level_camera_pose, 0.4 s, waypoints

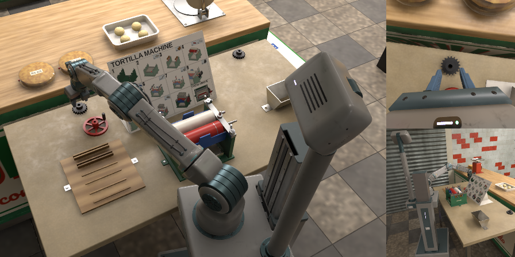R -414 1220 1162, -21 95 22, 74 1 67, 44. Base. Camera 2103, 3 76 65, 100 -4 0
R396805540479595522574501567044 B500500500

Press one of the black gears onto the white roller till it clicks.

R396806541479595522574501567044
